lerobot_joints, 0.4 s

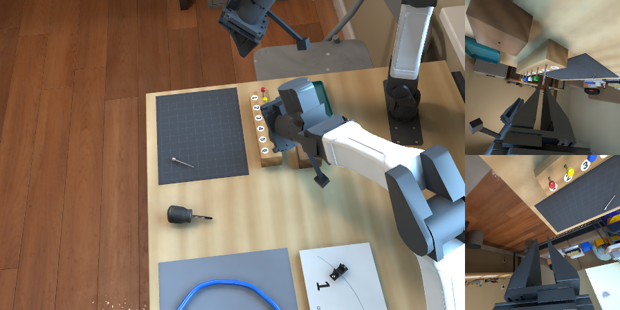R joints -12 2 101 46 87 2, 424 -363 137, 51 -4 -86, 20 98 7, 18. L joints 58 28 94 6 92 1, 358 -161 79, 45 -65 -61, 83 56 1, 9. Camera 364 576 1045, 7 -58 -81, -100 -4 -5
{"right_j1.pos": -11.6, "right_j2.pos": 2.5, "right_j3.pos": 101.0, "right_j4.pos": 46.2, "right_j5.pos": 86.6, "right_j6.pos": 1.9, "right_grip.pos": 24, "left_j1.pos": 57.5, "left_j2.pos": 27.6, "left_j3.pos": 93.7, "left_j4.pos": 6.4, "left_j5.pos": 91.5, "left_j6.pos": 0.8, "left_grip.pos": 12}

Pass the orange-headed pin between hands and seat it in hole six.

{"right_j1.pos": -11.6, "right_j2.pos": 2.5, "right_j3.pos": 101.0, "right_j4.pos": 46.2, "right_j5.pos": 86.6, "right_j6.pos": 1.9, "right_grip.pos": 24, "left_j1.pos": 57.5, "left_j2.pos": 27.6, "left_j3.pos": 94.5, "left_j4.pos": 5.4, "left_j5.pos": 91.5, "left_j6.pos": 0.8, "left_grip.pos": 7}
